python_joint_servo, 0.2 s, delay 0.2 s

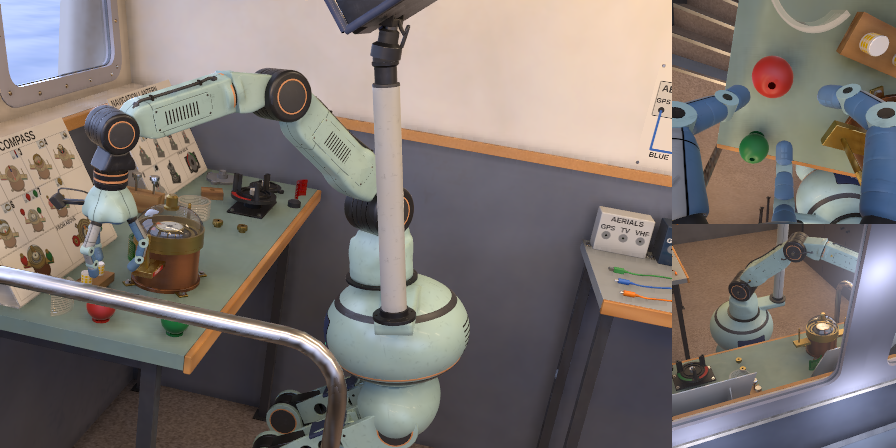R joints -47 35 64 -9 75 150, 407 430 110, -1 -2 -100, -18 -98 2, 67, tips 0 -42 146, 36 21 147, -36 21 147. Torso joints 151. Base. Camera -156 1720 705, 11 -94 -32, -98 -17 14
arm.servo_j([-0.824, 0.610, 1.117, -0.155, 1.307, 2.614])
arm.gripper.move(0.067)
arm.move_thumb(0.000, -0.042, 0.146)
arm.move_index(0.036, 0.021, 0.147)
arm.move_middle(-0.036, 0.021, 0.147)
torso.move(0.151)
base.move(0.000, 0.000, 0.000)

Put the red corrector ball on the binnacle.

arm.servo_j([-0.831, 0.665, 1.089, -0.157, 1.271, 2.633])
arm.move_thumb(0.000, -0.041, 0.147)
arm.move_middle(-0.035, 0.021, 0.147)
